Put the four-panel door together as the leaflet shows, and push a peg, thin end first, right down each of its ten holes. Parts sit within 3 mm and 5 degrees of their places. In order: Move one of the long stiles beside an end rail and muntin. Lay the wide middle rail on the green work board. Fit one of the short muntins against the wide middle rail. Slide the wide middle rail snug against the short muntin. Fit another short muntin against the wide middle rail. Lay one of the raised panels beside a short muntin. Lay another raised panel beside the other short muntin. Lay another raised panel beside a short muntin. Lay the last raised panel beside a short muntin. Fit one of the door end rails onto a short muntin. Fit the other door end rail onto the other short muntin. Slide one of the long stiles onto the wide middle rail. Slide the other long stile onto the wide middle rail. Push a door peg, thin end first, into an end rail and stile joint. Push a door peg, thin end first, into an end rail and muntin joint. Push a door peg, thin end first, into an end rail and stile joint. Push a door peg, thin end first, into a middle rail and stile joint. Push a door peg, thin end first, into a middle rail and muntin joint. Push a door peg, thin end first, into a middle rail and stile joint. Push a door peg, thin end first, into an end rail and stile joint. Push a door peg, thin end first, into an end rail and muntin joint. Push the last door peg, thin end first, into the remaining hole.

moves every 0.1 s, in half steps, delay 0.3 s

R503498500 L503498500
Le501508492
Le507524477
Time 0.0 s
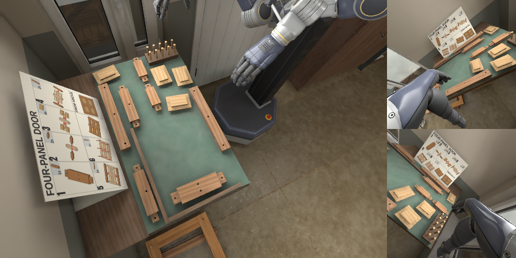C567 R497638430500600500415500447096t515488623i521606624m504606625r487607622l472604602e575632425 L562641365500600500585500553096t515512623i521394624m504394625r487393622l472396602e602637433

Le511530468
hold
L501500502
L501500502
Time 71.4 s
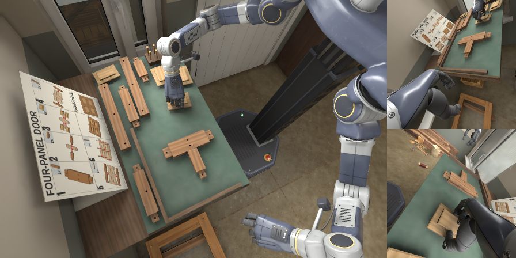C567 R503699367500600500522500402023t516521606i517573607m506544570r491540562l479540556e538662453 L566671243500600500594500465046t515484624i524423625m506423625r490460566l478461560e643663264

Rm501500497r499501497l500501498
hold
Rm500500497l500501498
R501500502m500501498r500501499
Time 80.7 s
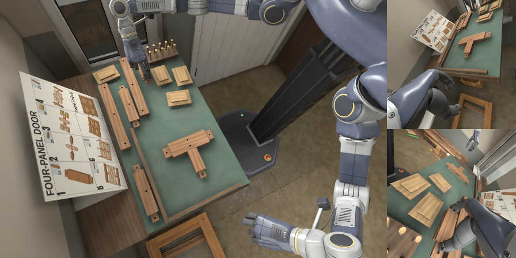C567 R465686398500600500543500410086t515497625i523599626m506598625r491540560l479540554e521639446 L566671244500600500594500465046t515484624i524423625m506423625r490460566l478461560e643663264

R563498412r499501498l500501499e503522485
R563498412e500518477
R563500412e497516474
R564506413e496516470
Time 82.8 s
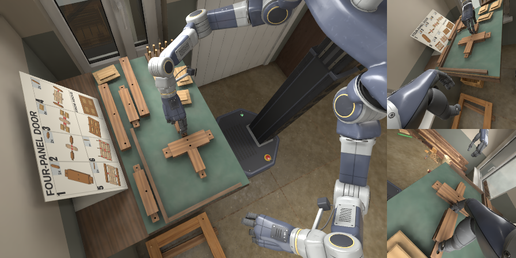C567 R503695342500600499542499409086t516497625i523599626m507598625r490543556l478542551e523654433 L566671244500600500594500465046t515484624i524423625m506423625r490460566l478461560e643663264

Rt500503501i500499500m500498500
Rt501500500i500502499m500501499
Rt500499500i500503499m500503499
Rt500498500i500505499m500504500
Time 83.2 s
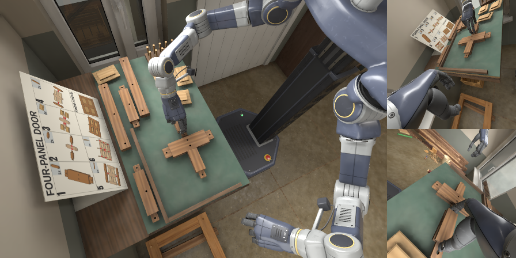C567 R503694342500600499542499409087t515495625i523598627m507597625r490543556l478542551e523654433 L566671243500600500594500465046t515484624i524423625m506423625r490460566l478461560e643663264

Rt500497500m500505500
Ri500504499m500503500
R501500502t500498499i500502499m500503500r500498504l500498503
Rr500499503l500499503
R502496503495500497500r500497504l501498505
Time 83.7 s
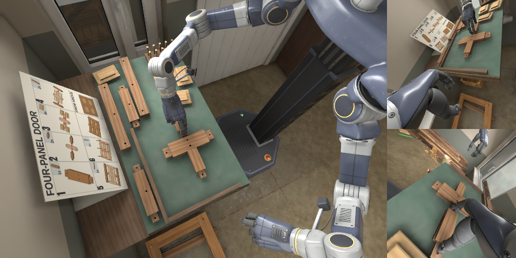C567 R503695342500600499542499409095t516492624i523602626m507602625r490543556l478542551e523654433 L566671243500600500594500465046t515484624i524423625m506423625r490460566l478461560e643663264

R501494504488500494500t500499500r500498503
R501492504485500494500i501504499r500498503l501499503
R502488503484500492500l501499503
R503490498r500500502
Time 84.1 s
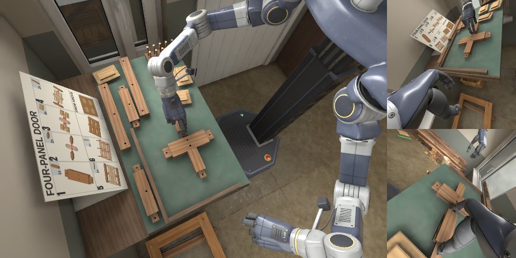C567 R503694342502600497542496409096t516491624i523599626m507604625r490541560l478540555e523654433 L566671243500600500594500465046t515484624i524423625m506423625r490460566l478461560e643663264

R505496491496500498500r500500502l500500502
R509500485r500500502
R511500481t499500500r500500502l500500501
R511500481
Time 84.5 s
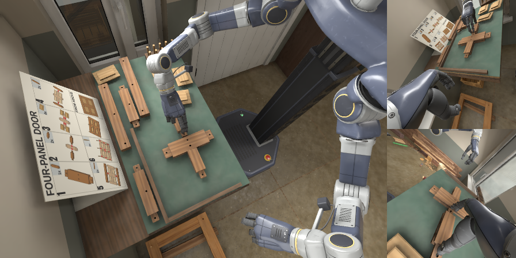C567 R504692341505599488542487410096t516490624i524603625m507604625r490539563l479539558e526658434 L566671244500600500594500465046t515484624i524423625m506423625r490460566l478461560e643663264

R510498484r500501501
R510498484r500501501
R509498483
R507498487
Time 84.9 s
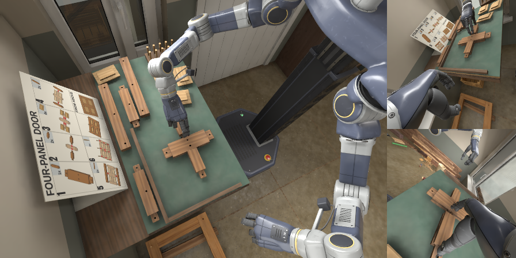C567 R505693337506599487542486410096t515489624i524603625m507604625r490539565l479539559e525658432 L566671243500600500594500465046t515484624i524423625m506423625r490460566l478461560e643663264

R507498489
R505492496501500502500e492488496
R501484502504500502500
R499480506505500503500
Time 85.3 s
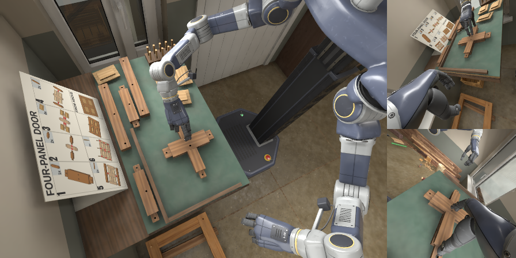C567 R507692333506599487542486410096t515489623i524603625m507604625r490540566l479539559e525658429 L566671243500600500594500465046t515484624i524423625m506423625r490460566l478461560e643663264

R501478504505500503500
R501484502504500502500
R501494502503500500500
hold
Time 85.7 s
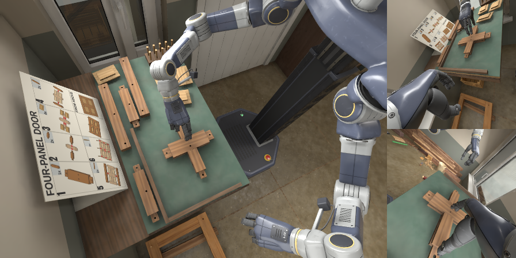C567 R507689333504599490542490410096t515490624i524603625m507604625r490540566l479539559e523655429 L566671243500600500594500465046t515484624i524423625m506423625r490460566l478461560e643663264

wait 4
R500500503
hold
hold
hold
Ri499501500m499496500
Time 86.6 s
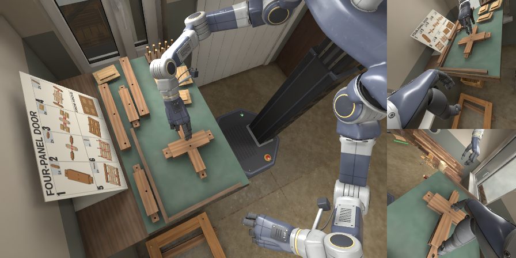C567 R507688333503600492542492410096t515490624i524603625m507604625r490540566l479539559e522653428 L566671243500600500594500465046t515484624i524423625m506423625r490460566l478461560e643663264

Rt500499500i496501500m498477497
Ri493502499m498451480
Rt500498500i493502499m500450460
Rm502468457
Rm502488474
hold
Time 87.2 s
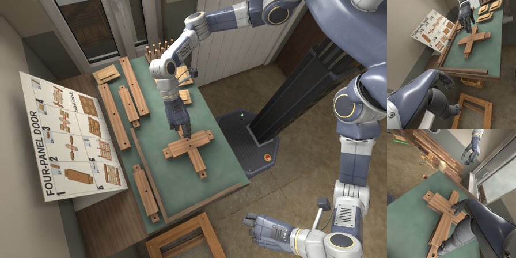C567 R507688333504600492542492410086t515489623i520604625m504577620r490540566l479539559e522653428 L566671243500600500594500465046t515484624i524423625m506423625r490460566l478461560e643663264

Rm500498495
hold
hold
Rm500500499
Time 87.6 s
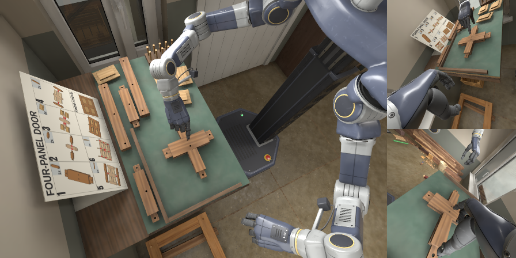C567 R507688333504600492542492410071t515488623i515605624m506544579r490540566l479539559e522653428 L566671243500600500594500465046t515484624i524423625m506423625r490460566l478461560e643663264

hold
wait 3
R499500518500502500500t500512502i499494502
R497502535501506502500t500516500i499488501
R496502552504508502500t500516497i500488501
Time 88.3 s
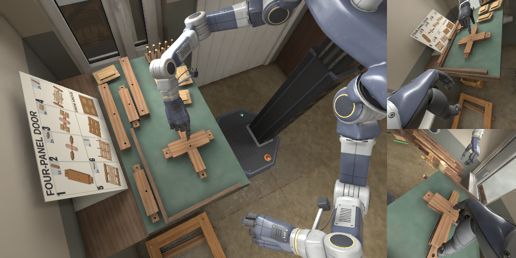C567 R507688333504600492542492410071t515488623i515605624m506544575r490540566l479539559e522653428 L566671243500600500594500465046t515484624i524423625m506423625r490460566l478461560e643663264

R495502565504510502500t500512491i500490496e518506552
R495502573504512502500t501512484i500489488e523506558
R493502575504512502500t501508488i501488485e526508556
R493502572504512499500t500501501i501495497m500500499r500500499e528508552
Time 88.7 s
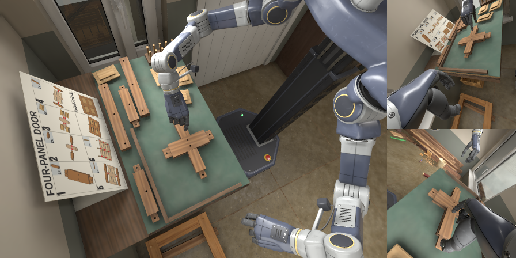C567 R506689342502600494537494407047t515505622i515592625m506544575r490540566l479539559e524655434 L566671243500600500594500465046t515484624i524423625m506423625r490460566l478461560e643663264

R495504568504512499500t500500499i500500497r499500500e529506546
R496506557504510502500i500500499
R496508544504508502500t499505496i500496497m500500498r500500499l500500499
R497510538503506500500t500501497i500499496m500500501r500500501l500500501
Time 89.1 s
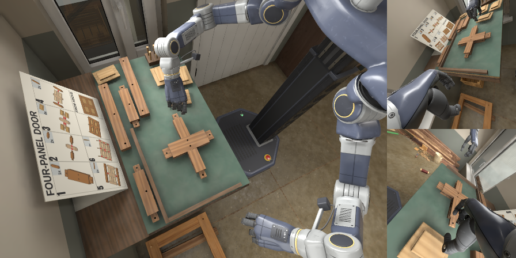C567 R504689358501600497528496404033t516514613i516580615m506544574r490540565l479539559e530657447 L566671244500600500594500465046t515484624i524423625m506423625r490460566l478461560e643663264

R497512535503504500500t500500501i500500499m500500501r501500500l501500500
R498514527503504500500t500502499i500497498m500500498r500500498l500500498
R500514516t500500499i500501500m500500501r500500501l501500500
R501510507t500503498i500498499m500500499r500500499l500500499
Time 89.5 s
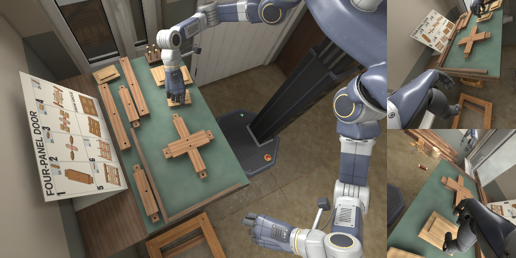C567 R503692368500600499523499403029t516516608i516578610m506544574r490540566l479539560e536658454 L566671244500600500594500465046t515484624i524423625m506423625r490460566l478461560e643663264

R501504504t500503499i500497499m500500497r500500497l500500498
Rm500500497r500500497l501500497
Rt500497500i500502498m500500502r500500502l500500502
Rr500500502l500500502
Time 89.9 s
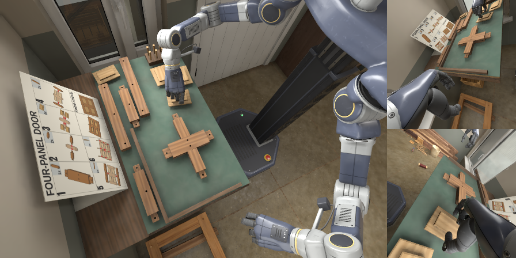C567 R503694371500600500521500402027t516518607i516577610m506544573r490540565l479539559e539660456 L566671244500600500594500465046t515484624i524423625m506423625r490460566l478461560e643663264

Rr500500502
Rr500500501l500500501
hold
R501500502
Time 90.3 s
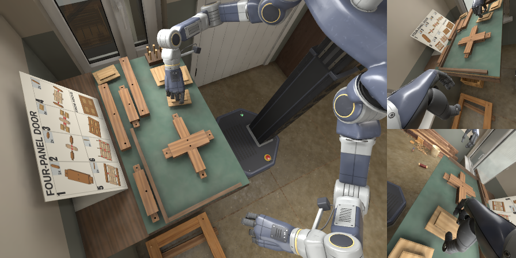C567 R503694371500600500521500402029t516516607i516578608m506544574r490540565l479539559e539660456 L566671244500600500594500465046t515484624i524423625m506423625r490460566l478461560e643663264

R501510502
R500520500
R500524500
R503520500
R503510500
R501504502
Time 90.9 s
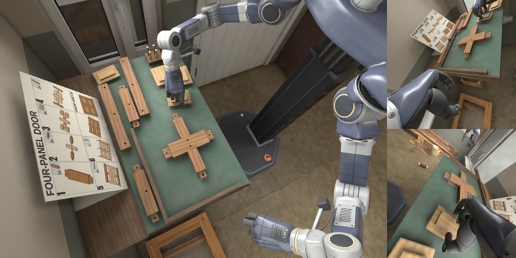C567 R503697371500600500521500402030t516516607i516578608m506544574r490540566l479539560e540661455 L566671244500600500594500465046t515484624i524423625m506423625r490460566l478461560e643663264

hold
hold
Rt501504499i501495500
hold
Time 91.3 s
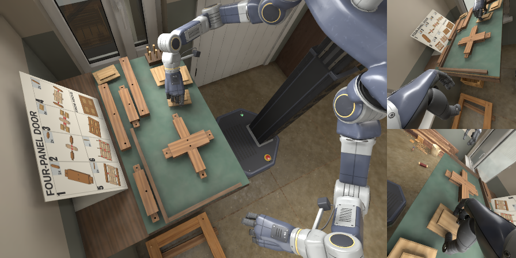C567 R503699371500600500521500402030t516516607i516578607m506544574r490540566l479539560e540662455 L566671244500600500594500465046t515484624i524423625m506423625r490460566l478461560e643663264

Rt501504499i501495500
Rt500504500i500495501
Rt500499500
Rt500501500i500499500
Rt500504499i500498499m500500498r500500498l500500498
Rt501507499i501495498m500500497r500500497l501500497
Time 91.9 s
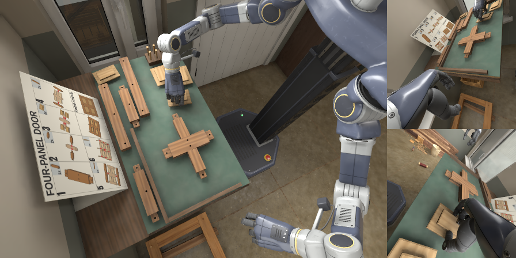C567 R503699370500600499521500402024t516519606i517573608m506544574r490540566l479539560e541662455 L566671243500600500594500465046t515484624i524423625m506423625r490460566l478461560e642663264

R502490503m500500497
R503470500500502500500t501506499i501494499m500500497r500500497l501501497e488482504
R510456484500512500500i501494499m500500497r500500497
R529456456500526500500t500507498i501493498m500500497l500500498
R543466432500540500500m500500497r500500497l500500498
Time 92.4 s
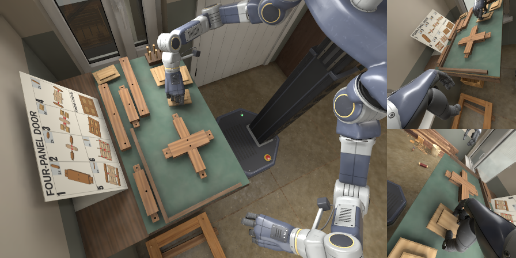C567 R503698371500600500521500402023t517520606i517572607m506544571r490540563l479539557e540662455 L566671244500600500594500465046t515484624i524423625m506423625r490460566l478461560e642663264

R550476419500550500500
R554484414500554500500t500507498m500500497r500501497l500501498
R555490412500554500500
R555494412498554501500m500500497l500501498
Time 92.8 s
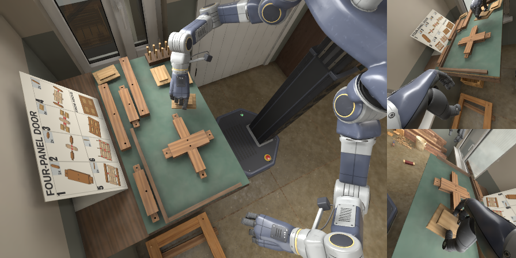C567 R510690359500600500497500400023t517520607i517573607m506544567r490540559l479540554e538661454 L566671244500600500594500465046t515484624i524423625m506423625r490460566l478461560e643663264

R555498412498556501500m500501498r499501499e473514399
R555500412498556501500e476510383
R554502414498556501500e486506370
R554508414500554500500r500502499l500501500e498500363
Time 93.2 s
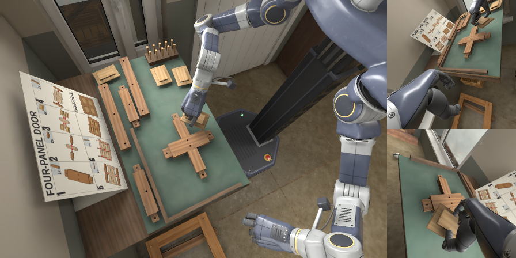C567 R522688339500600500457500409023t517520607i517573607m506544564r490541557l478541552e533664439 L566671244500600500594500465046t515484624i524423625m506423625r490460566l478461560e643663264

R553514412500554500500e512494360
R550522422498550501500e524492376
R543528435498540501500
R529534456498528501500
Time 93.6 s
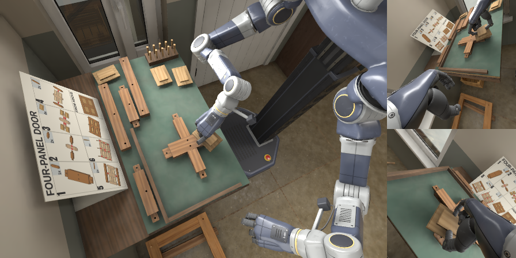C567 R533689319500600501424501435023t517520607i517573607m506545563r490542556l478542551e530665411 L566671243500600500594500465046t515484624i524423625m506423625r490460566l478461560e643663264

R515536483
R502528503
R496512511
R497502512
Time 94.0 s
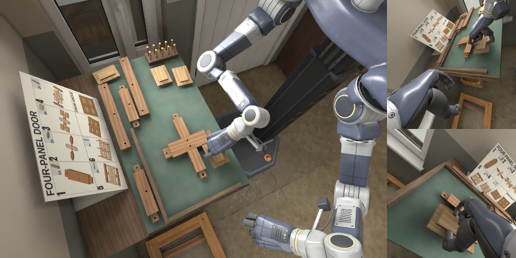C567 R541697307500600501409500458023t517520607i517573607m506545563r490543556l478542551e536664389 L566671243500600500594500465046t515484624i524423625m506423625r490460566l478461560e643663264

R497500512
R496500511
hold
hold
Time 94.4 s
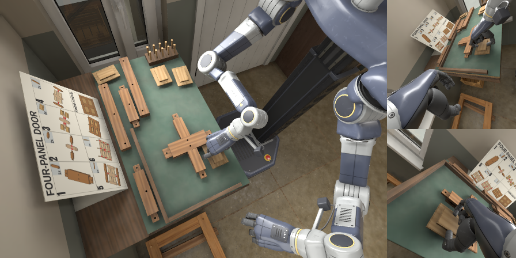C567 R540699308500600500409500458023t517520606i517573607m506545563r490543556l478542551e537666391 L566671243500600500594500465046t515484624i524423625m506423625r490460566l478461560e643663264

hold
Rt500504499i501496499
Rt500500501i500499500
Rt500498500i500501500
Rt498497500i499503500
Rt498496500i500504500
Ri499503500
Rt500497500i500503500
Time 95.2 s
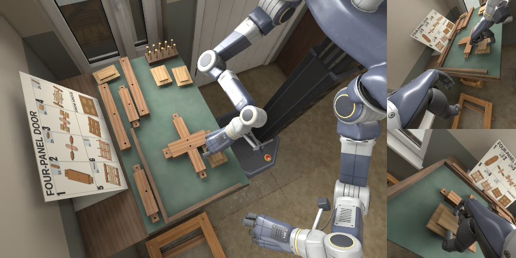C567 R540699309500600500410500457025t517519607i517574607m506545563r490543556l478542551e536667392 L566671243500600500594500465046t515484624i524423625m506423625r490460566l478461560e642663264

R502502503t501497500i500501500
R504500502497500505500
R506496498493500513500
R508494494491500520500
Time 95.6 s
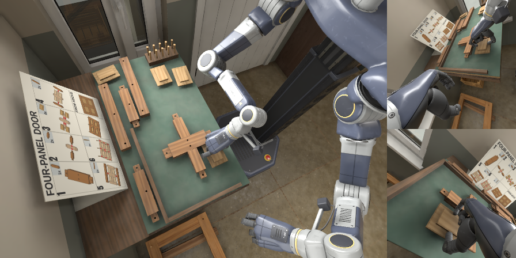C567 R540699309500600500409500458029t515517607i516577607m506545563r490543556l478542551e536667392 L566671243500600500594500465046t515484624i524423625m506423625r490460566l478461560e642663264

R509492493487500523500e499496493
R503492495489500519500
R490496497
R482498497m500500501
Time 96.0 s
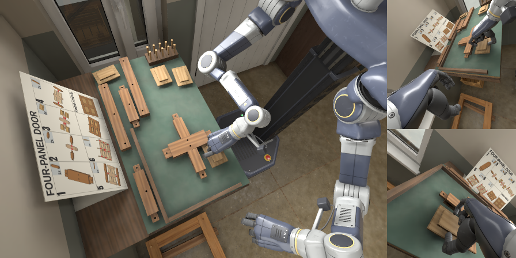C567 R540698308489599495410488458031t516515607i517577607m506545563r490543556l478542551e537667391 L566671243500600500594500465046t515484624i524423625m506423625r490460566l478461560e642663264

R479498496t500500499m500499503r500499502l500499501
R479498496
R480498498l500500501
R480498498r500500501l501500501
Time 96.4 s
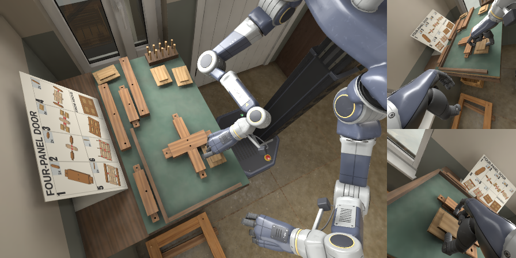C567 R538697306483598492411481459031t516515607i517577607m506545564r490543556l478542551e536666391 L566671243500600500594500465046t515484624i524423625m506423625r490460566l478461560e643663264

R485498497
R492490499
R500476503502500496500t500500499l500500501
R504462505504500492500
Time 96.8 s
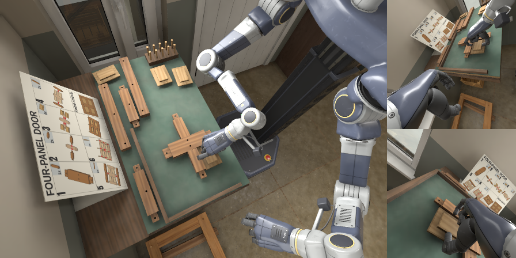C567 R533697305483598492411481458030t516516607i517577607m506544566r490542558l478541553e535666392 L566671243500600500594500465046t515484624i524423625m506423625r490460566l478461560e643663264

R502454503504500489500t499500500m500500502r500500502l500500502
R501464502504500492500m500500505r500500503l501498503e489478486
R501482502m500500506r500501503l500499503
Rm500500505r500500502
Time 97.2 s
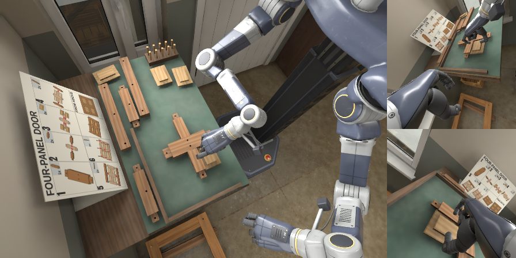C567 R533691305487599494410485458029t516516607i517577607m506544566r490542559l478541554e534664391 L566671243500600500594500465046t515484624i524423625m506423625r490460566l478461560e643663264

Ri499500501m500500503r500500502l500500502
Rm500500502
R498500517i499501500r500500502
R490500539502502499500i500501500l501500501
R484500564r500499501
